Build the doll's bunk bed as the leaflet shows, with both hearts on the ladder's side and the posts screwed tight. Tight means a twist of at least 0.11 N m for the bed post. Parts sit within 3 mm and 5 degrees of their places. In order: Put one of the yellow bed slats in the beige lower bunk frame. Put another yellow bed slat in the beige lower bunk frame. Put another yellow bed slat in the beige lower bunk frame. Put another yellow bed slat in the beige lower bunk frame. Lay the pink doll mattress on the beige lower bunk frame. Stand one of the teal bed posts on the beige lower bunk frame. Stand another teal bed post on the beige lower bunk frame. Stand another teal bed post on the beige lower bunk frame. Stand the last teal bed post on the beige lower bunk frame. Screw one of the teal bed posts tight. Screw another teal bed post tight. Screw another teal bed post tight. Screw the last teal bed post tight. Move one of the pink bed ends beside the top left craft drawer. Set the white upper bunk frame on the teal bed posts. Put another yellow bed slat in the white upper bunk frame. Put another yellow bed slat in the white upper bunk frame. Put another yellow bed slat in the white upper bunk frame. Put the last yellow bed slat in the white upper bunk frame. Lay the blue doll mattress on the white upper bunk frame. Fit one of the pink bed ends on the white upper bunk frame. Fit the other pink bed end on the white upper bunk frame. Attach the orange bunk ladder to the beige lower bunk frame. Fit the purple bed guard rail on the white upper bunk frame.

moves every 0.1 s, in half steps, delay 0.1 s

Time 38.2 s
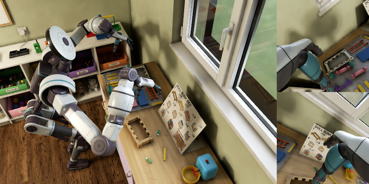C546 R499811548499600500598500520119t521486652i530630654m506630655e432821457 L452814684499600500402499478119t522514652i530370654m506370654e365807762

hold
R500496500 L500496500
R500486500e497482497 L500488500e507504496
R500474500e495468495 L498476500e511500493
R498462499e492454494 L498464500e510492491
R498456500e493452498 L498454500e512482491
R500444500e496444499 L500444500e514474488
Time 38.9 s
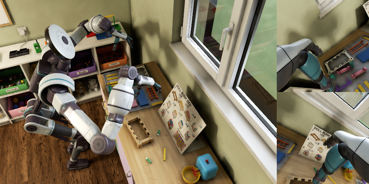C546 R499807548499600500598500520119t521486652i530630654m506630655e431816457 L452809684499600500402499478119t522514652i530370654m506370654e366807761

R500442500e496444501 L500444500e512468489
R500446500500500498500e496446499 L501446498e510466491
R500448500e496448499 L500448498e506464492
R500450500e496448499 L500450500500500498500e504464493
R498454500e496452499 L500454500e503466495
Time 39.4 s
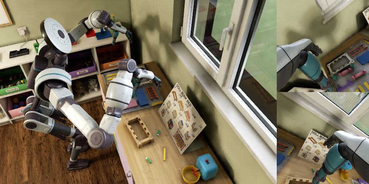C546 R499793547500600500598500520119t521486652i530630654m506630655e431802457 L452795684499600500402499478119t522514652i530370654m506370654e369799759

R500462500e496460499 L500462500e503470495
R500462500e496462499 L500462500e503470495
R500464500e494462499 L500464500e501470496
R500458500e494456499 L500458500e502466493
R500454500e494450499 L500454500502500500500e501462494
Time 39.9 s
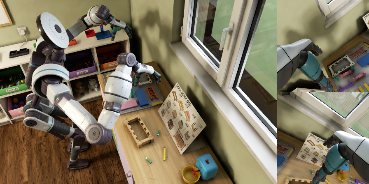C546 R498782547500600500598500520119t521486652i530630654m506630655e430791457 L452785684500600500402500478119t522514652i530370654m506370654e369791757

R500448500e494446499 L500448500e501456494
R498448500e491444498 L500450500e501456494
R500450500e491446498 L500452500e499458494
R500454500e489448497 L500456500e496460493
R500454500e489446498 L500452500e496458493
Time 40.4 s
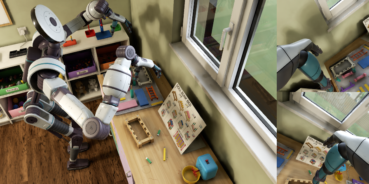C546 R498770547500600500598500520119t521486652i530630654m506630655e428778457 L452773684500600500402500479119t522514652i530370654m506370654e369781756

R500454500e487444497 L500452500e494458491
R500460500e485444496 L500458500e492460492
R500470502e483450496 L500470500e486466493
R502482501e485462496 L502484500500500502500e488478493
R502498501500500502500e489482498 L502496500499500502500e496496493
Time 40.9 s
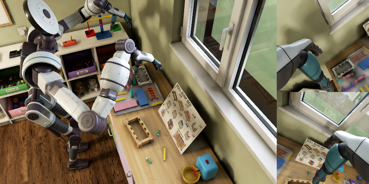C546 R498760547500600500598500520119t521486652i530630654m506630655e425764456 L452762684500600500402500479119t522514652i530370654m506370654e368771754

R502506500 L502506500e501508496
R502504500 Le502508500
hold
hold
hold
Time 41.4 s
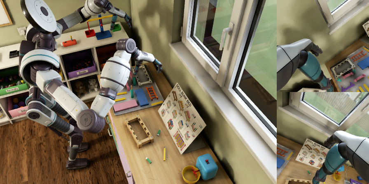C546 R499760548499600500598501520119t521486652i530630654m506630655e424762456 L452762684499600500402499479119t522514652i530370654m506370654e367771753

hold
B499496497
B497491493
B495485488
B493479483
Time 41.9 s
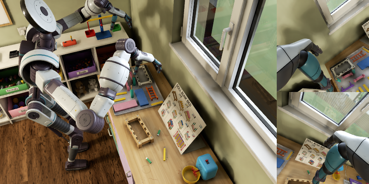C546 R498760546499600500598501519119t521486652i530630654m506630655e423762454 L453763682499600499402499479119t522514652i530370654m506370654e368771751

B491474479
B490469475
B488466473
B487463470
B487462469
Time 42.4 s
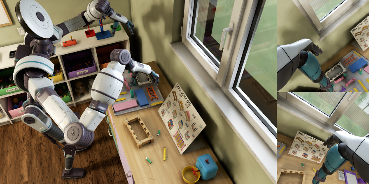C546 R493760518499600500599501512119t521486652i530630654m506630655e411762433 L457762658499600500401499487119t522514652i530370654m506370654e378771733

B487461468
B487462469
B487462469
B487464471
B488467473
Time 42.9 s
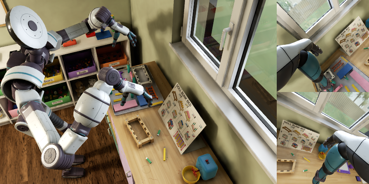C546 R481760479499600501600500501119t521486652i530630654m506630655e390762403 L461762622499600500400499497119t522514652i530370654m506370654e390771706

B490472477
B492476480
B494481485
B496486489
B498493494
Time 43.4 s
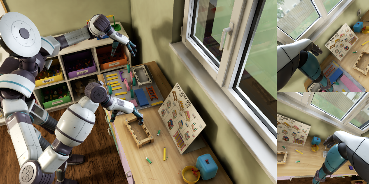C546 R469760452500600501600500493119t521486652i530630654m506630655e373762384 L460762596499600500400499505119t522514652i530370654m506370654e397771685

hold
hold
hold
hold
hold
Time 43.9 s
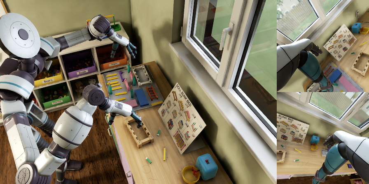C546 R468760449500600500600500492119t521486652i530630654m506630655e371762382 L461762593499600500400499506119t522514652i530370654m506370654e398771683

hold
hold
R501500504502500500500
R502502510504500499500
R501504512508502500500
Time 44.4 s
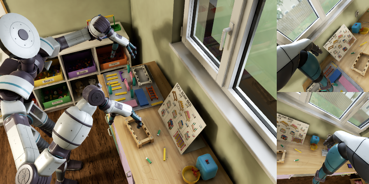C546 R468760449500600501600500492119t521486652i530630654m506630655e371762381 L460762593499600500400499506119t522514652i530370654m506370654e398771682

R502504516514502499500e493500498
R501506520518504500500e490498494
R500506527520504499500e488498493
R500506533525504500500e488502495
R503502536531506501500e486502495
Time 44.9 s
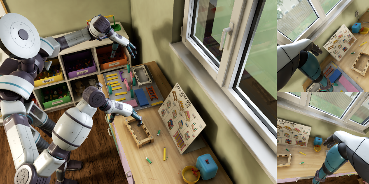C546 R468761454500599513599501490119t521486652i530630654m506630655e369763381 L460762593499600500400499506119t522514652i530370654m506370654e398771682

R501506539535508502500e484504494
R500506543540510503500e482506492 L500502500
R497500546544510504500e479504491
R497494548547512507500e479502491
R496492550552514510500e477504489
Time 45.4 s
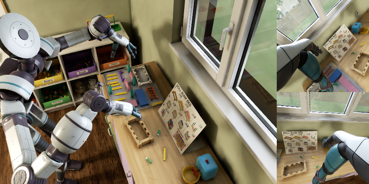C546 R468761466500591542598507484119t521486652i530630654m506630655e366763379 L461762593499600500400499506119t522514652i530370654m506370654e398771682

R496486550556516511500e475504490
R495480548561518514500e470504487
R494472545566520519500e470504489
R495466540569520522500e470502489
R498462533572522526500e469502489
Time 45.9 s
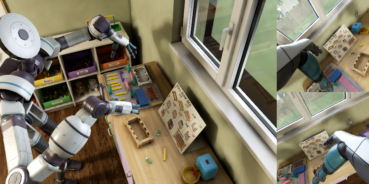C546 R468756480501561579594527478119t521486652i530630654m506630655e360764377 L460762593499600500400499506119t522514652i530370654m506370654e398771682

R502458526575524529500e469502489
R506452515580526534500e467500490
R511452502583526537500e464500488
R514448490587526543500e464500488
R519448475589526546500e467500490
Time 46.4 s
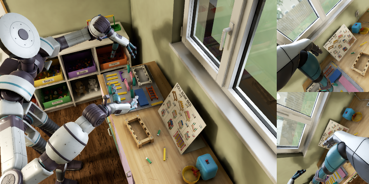C546 R469742486512502599578562489119t521486652i530630654m506630655e353764374 L460762593499600500400499506119t522514652i530370654m506370654e398771683

R526446463594526549500e467500490
R531454449597526553500e469500491
R533458443599522552500e476506495
R535468442594516549500e485510497
R535472448584512541500
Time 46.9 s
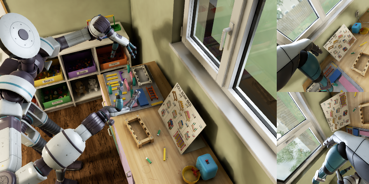C546 R477727474545442568548580536119t521486652i530630654m506630654e345765372 L460762593499600500400499506119t522514652i530370654m506370654e398771682

R535480457574508535500
R533484467567506531500
R531490474560504529500
R530492478556502528500
R530500478554500528500
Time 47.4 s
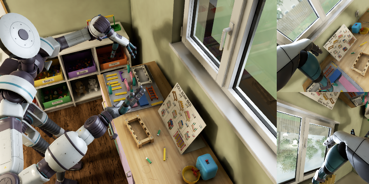C546 R487722462569431521530554578119t521486652i530630654m506630654e347770373 L461762593499600500400499506119t522514652i530370654m506370654e398771682

R532506480552498528500
R532514480550498529500e520538516
R531520484548498529500
R531532484552498535500
R532540488553498539500e522548521
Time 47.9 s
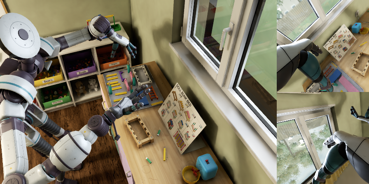C546 R495724456583445495521523595119t521486652i530630654m506630654e351777376 L460762593499600500400499506119t522514652i530370654m506370654e398771682

R527540491548496536500e517544520
R522544497543496535500e515542519
R522548497542496537500e512536518
R522556499540494540500e514534517
R524560496541496542500e514530517
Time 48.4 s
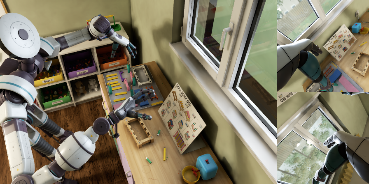C546 R502737454596480482516488598119t521486652i530630654m506630654e356787381 L460762593499600500400499506119t522514652i530370654m506370654e398771682

R526570496540496546500e516526517
R528574495537498551500e520518516
R527584493536498557500e524510515
R524590490534500562500e528502514
R518588489530502565500e530496511
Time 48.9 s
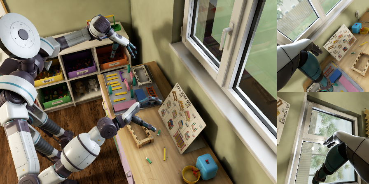C546 R508757453595526485524464590119t521486652i530630654m506630654e360792385 L460762593499600500400499506119t522514652i530370654m506370654e398771682

R510582489526502564500
R502572493523504560500
R496562493521504554500
R489554497519502553500
R485544496516502550500
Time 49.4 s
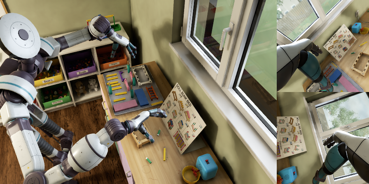C546 R508778451569572494546462580119t521486652i530630654m506630654e367790388 L460762593499600500400499506119t522514652i530370654m506370654e398771682

R481536496513502544500
R479532499512502540500
R479524499511500538500e519482504
R480518501510500535500e519480504
R479514499508500531500
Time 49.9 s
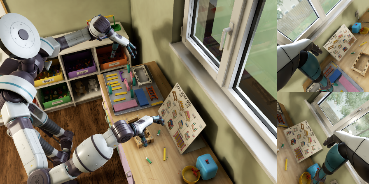C546 R502788451538592504560472575119t521486652i530630654m506630654e372787389 L460762593499600500400499506119t522514652i530370654m506370654e398771682

R480510501507500527500
R482506500506498523500
R484506500505500519500
R487504499504500516500
R492502500503500512500
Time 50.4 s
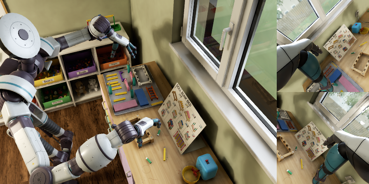C546 R496791451517598510565482574119t521486652i530630654m506630654e376785390 L460762593499600500400499506119t522514652i530370654m506370654e398771682

R494500499502500508500
R496500501501500506500
hold
R500500500
hold
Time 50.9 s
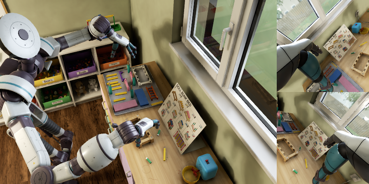C546 R494791451510599512566485574119t521486652i530630654m506630654e377784390 L460762593499600500400499506119t522514652i530370654m506370654e398771682

hold
hold
Ri501500500
Ri502500500m501500500
Ri503500500m502500500
Rm503500500
Ri502500500
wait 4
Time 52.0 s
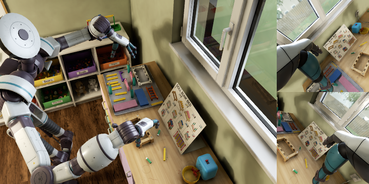C546 R494791451510599512566485574119t521486652i534629654m509630654e377784390 L460762593499600500400499506119t522514652i530370654m506370654e398771682

Li498500500m500512500
Li495500500m500542491
Li493500499m501567464
Li494500499m502560445
Lm501533454
Lm501509473
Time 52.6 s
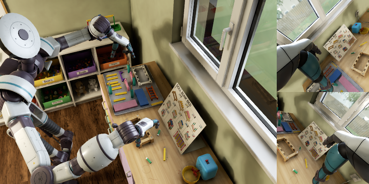C546 R494791451510599512566485574119t521486652i534629654m509630654e377784390 L460762593499600500400499506087t522514652i523371653m507442611e398771682

Lm501502489
hold
hold
hold
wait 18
R500528500t500502501i500495501m500498500 L514522515500508498500t500498501i500510502e471494524
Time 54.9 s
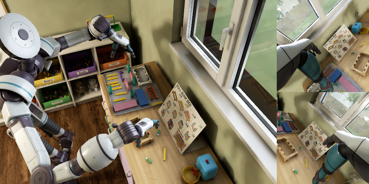C546 R494791451510599512566485574119t521486652i534629654m509630654e377784390 L460762593499600500400499506085t522514652i522371653m508446593e398771682

R500558498t500505501i500491501m500494500 L531546534500516498500t500494501i500513502e444502542
R498588499502500500500t500509501i500489500m500491500 L546570553500522498500t500491501i500515501
R498594499502502500500t500511501i500490500m500489500e470532495 L551578558497526497500t500489501i500512500
R497606497t500512501i500490500m500489500e470534497 L552588561497530495500t500489501i500511500
R499608494500502500500i500490500m500489500e473534500 L550590562497530495500i500510497
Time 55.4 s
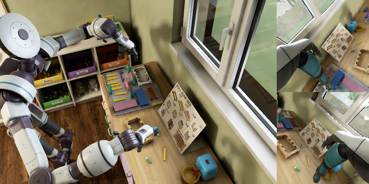C546 R494808451510599512566484573101t522496653i534616655m509620654e373789390 L469776603501600500403501522065t522503655i522389654m508446593e386773691

R499610496i500489500m500489500 L548594562499532494500t499496498i500510491
R499608496t500501498i500489500m500489500 L542598562497532495500t499494499i501510486
R499600496502502500500t500504499i500489500m500489500 L535602559497534495500t500491500i503509484
R499584496t500508499i500489500m500489500 L526604557497534495500t500491499i502509490
R498560499t500510500i500489500m500489500 L513608552497536495500t501490493i502509495
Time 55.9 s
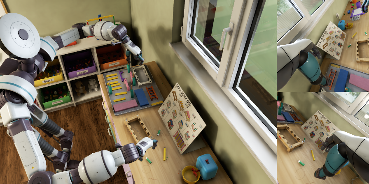C546 R494834449510599513567483572075t522505653i533599655m509602654e367799391 L480799617504600497413504549045t521492653i524407638m508446593e370776698

R498540500t500511500i500495500m500489500 L500612549495536495500t502488484i501510499e453502518
R500520500t500511500i500495500m500495500 L486612545495538495500t503489481i501506499e455500517
Rt500511500m500495500 L474610537495536495500t501490487i500504500
Rt500511500 L460610530497536497500t500491494
Rt500503500i500497500m500496500 L450604522497536497500t500491498i500501500
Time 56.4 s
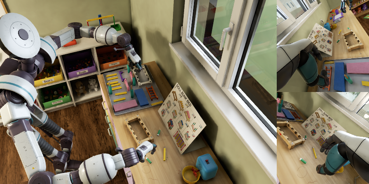C546 R494842449511599513567483572048t522521653i533589655m509590654e366802393 L477827628506600492433510573023t524475634i526417635m508446593e359778702

Rt501513498i499492499m500491498 L440600517495534497500t500493499
Rt500501500i501500500m501500500 L433598512496534499500t501502499i501503499
Rt500503500i500500499m501500500 L428598509496532499500t501499499i501507498m500500497
Rt499497501i501504501m500504501 L428596507496530499500t500500501i500499500m500499500
Ri500502500 L429598503496526499500t500497501i499497501e476512502
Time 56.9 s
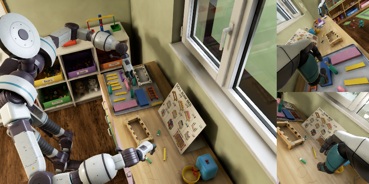C546 R494842449511599513567483572037t522529653i534586654m509587654e366802393 L461851631506599487457514589014t524469633i526422634m508446592e350780704

L432598500498524500500i499496501m500500502
Rm500501500 L436598499498522500500t500498500
R500502500 L442594500498520500500
L455586501498516500500
L469572501498512500500
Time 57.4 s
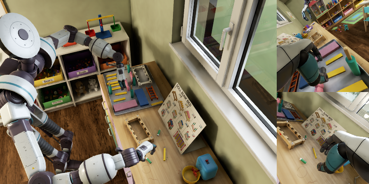C546 R494842449511599513567483572040t522527653i534588654m509588654e366802393 L445875631504599484475517596013t524466634i526418635m508446593e344786704

L483552498
L494532499
L500514498
hold
hold
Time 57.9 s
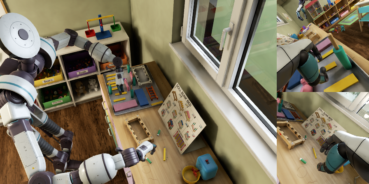C546 R494842449511599513567483572040t522527653i534588654m509588654e366802393 L442885631503598483479517596013t524466634i526418635m508446593e343793701

hold
hold
hold
R500500502 L500500502
L501500504
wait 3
L504514499502500500500
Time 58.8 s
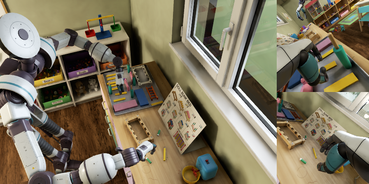C546 R494842450511599513567483572040t522527653i534588654m509588654e366802393 L442885632503599483479517596013t524466634i526418635m508446593e344792701

L506526501502502500500e510514491
L507534502502502500500
L507528502
L502522500
L500510500
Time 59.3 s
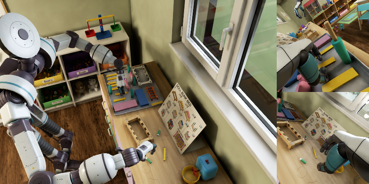C546 R494842450511599513567483572040t522527653i534588654m509588654e366802393 L444891632503599484480516597013t524466634i526418635m508446593e345796699

L500504500
Lt500501500
hold
hold
Lt500498500i501503500
Lt500496500i501505500
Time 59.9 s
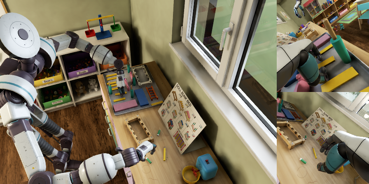C546 R494842450511599513567483572040t522527653i534588654m509588654e366802393 L444892632503599484480516597013t524465633i526418635m508446593e345797699

hold
Li500505500
Li500505500
Lt500499501i500505500
Lt500502500i500501499
Lt500499499i500502498m500500497
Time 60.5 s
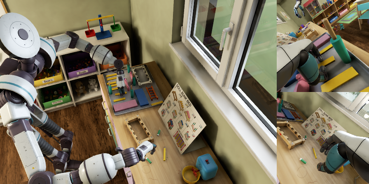C546 R494842450511599513567483572040t522527653i534588654m509588654e366802393 L444892632503599484480516597006t524462633i526425636m508446593e345797699

Lt500496498i501504497m500501496
Li501505498
L501488498t500494499i501506498m500500496
L502468491m500500496
L508442482t501493498i501507498m500500496
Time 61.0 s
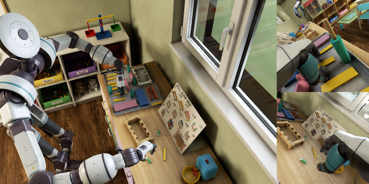C546 R494842450511599513567483572040t522527653i534588654m509588654e366802393 L444891632503599484480516597006t524462633i527425635m508447589e345797699

L511420470500498500500m500500496
L517404459
L519396450498496500500m500500496
L523400443e520474505
L525412434498496499500m500499497e527488500
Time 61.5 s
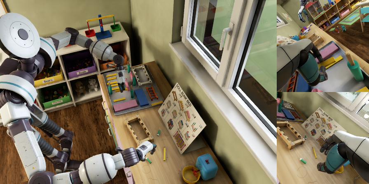C546 R494842450511599513567483572040t522527653i534588654m509588654e366802393 L447872624503599485478516596006t524462633i527425636m508446583e347789702

L531436423498496499500e534512488
L534464410496494501500
L539488400496494501500m500499498
L540510394498494499500
L541522389498494499500
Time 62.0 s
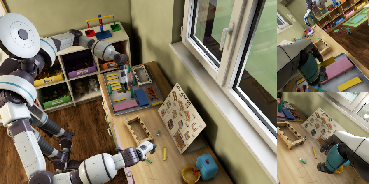C546 R494841450511599513567483572040t522527653i534588654m509588654e366802393 L455858604504598483474517595006t524462633i527425636m508445580e356794697

L543524389497492497500
L543524389497492497500
L541524387497492497500e558556434
L541524387498492499500
L541524389498492499500
